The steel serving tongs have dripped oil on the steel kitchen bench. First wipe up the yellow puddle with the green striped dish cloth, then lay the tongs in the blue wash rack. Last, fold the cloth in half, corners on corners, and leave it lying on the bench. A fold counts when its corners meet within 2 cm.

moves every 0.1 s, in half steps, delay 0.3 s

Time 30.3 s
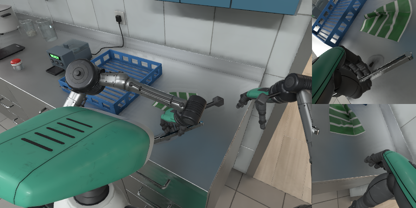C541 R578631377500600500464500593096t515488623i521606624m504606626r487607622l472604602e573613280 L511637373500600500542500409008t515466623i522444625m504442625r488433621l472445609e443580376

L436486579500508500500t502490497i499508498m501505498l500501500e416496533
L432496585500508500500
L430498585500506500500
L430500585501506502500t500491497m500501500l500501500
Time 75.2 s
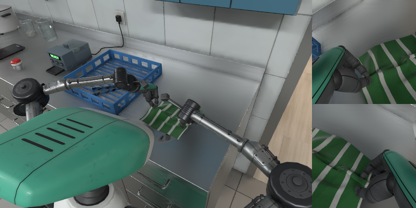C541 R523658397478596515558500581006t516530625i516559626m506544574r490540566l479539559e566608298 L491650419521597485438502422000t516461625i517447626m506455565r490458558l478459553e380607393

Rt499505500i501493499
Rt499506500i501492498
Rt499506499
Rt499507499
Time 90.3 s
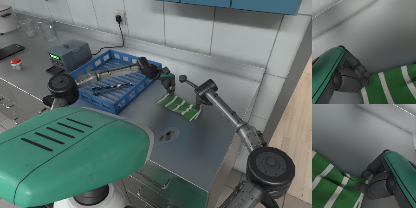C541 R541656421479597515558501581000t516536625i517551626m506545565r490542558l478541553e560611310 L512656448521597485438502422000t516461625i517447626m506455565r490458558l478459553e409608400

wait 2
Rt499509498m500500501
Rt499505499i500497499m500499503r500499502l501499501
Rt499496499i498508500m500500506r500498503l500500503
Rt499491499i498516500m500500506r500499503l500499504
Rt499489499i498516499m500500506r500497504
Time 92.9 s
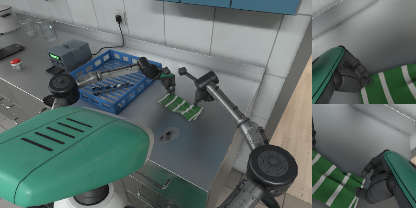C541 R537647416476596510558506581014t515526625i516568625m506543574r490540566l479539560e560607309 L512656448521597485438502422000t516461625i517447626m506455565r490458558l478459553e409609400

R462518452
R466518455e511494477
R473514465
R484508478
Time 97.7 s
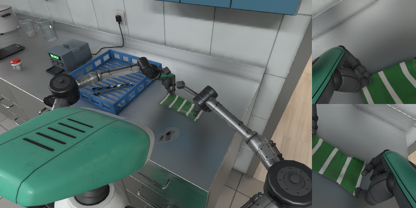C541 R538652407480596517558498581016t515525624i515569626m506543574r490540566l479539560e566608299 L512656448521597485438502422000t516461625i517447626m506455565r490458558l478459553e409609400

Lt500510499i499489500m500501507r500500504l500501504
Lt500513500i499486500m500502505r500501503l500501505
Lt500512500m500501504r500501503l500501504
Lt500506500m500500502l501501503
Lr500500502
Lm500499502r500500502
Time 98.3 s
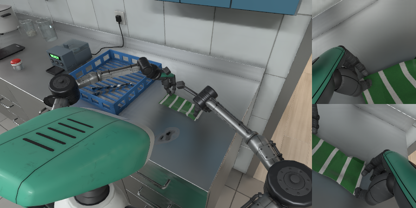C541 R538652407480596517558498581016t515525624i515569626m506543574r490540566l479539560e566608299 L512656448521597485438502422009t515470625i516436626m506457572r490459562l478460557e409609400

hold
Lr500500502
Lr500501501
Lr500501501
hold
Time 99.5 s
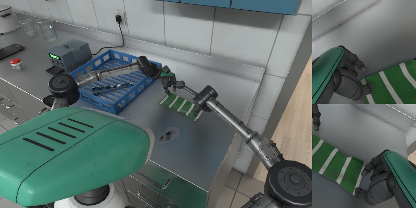C541 R538650407480596517558498581016t515525624i515569626m506543574r490540566l479539560e566608299 L511651448521597485438502422015t515474624i515432626m506456574r490460566l479461559e408608400

R510442461 L444432471
R511444452 L431438464
R512446449499500498500 L425448460
R512454449e509484453 L427458459
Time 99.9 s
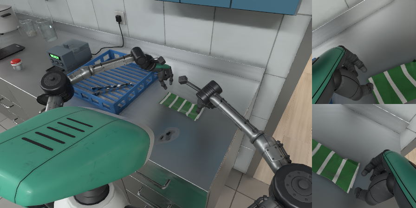C541 R540640401480596517558498581016t515525624i515569626m506543574r490540566l479539560e567605294 L502638444521597486438502422015t515474624i515432626m506456574r490460566l479461559e401603398

R509468459 L442470467
R506478473 L461480477
R504490488 L482492489
hold
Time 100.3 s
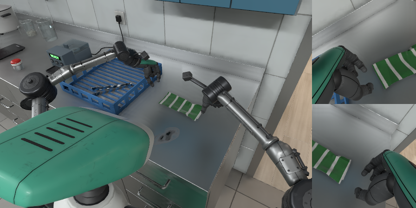C541 R542632391481597517558497581016t515525624i515569626m506543574r490540566l479539560e569602285 L489630437522597486438503422015t515474624i515432626m506456574r490460566l479461559e386602394

L500500500
hold
hold
hold
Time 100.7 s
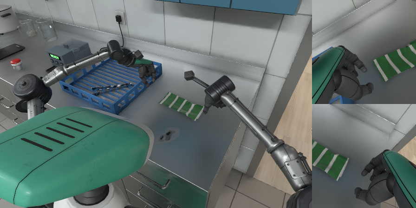C541 R543631390481597517558498581016t515525624i515569626m506543574r490540566l479539560e569602284 L487630436521597485438502422015t515474624i515432626m506456574r490460566l479461559e384603393

hold
hold
hold
hold
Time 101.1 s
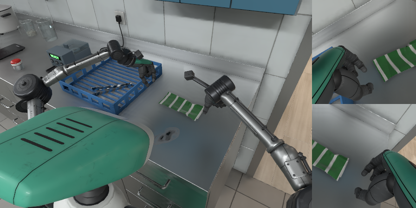C541 R543631390481597517558498581016t515525624i515569626m506543574r490540566l479539560e569602284 L487630436521597485438502422015t515474624i515432626m506456574r490460566l479461559e384603393

hold
hold
hold
hold
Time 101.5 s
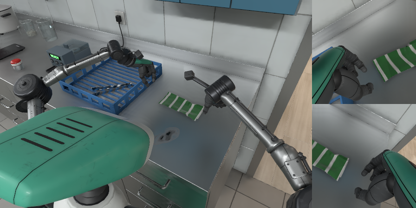C541 R543631390481597517558498581016t515525624i515569626m506543574r490540566l479539560e569602284 L487630436521597485438502422015t515474624i515432626m506456574r490460566l479461559e384603393

done
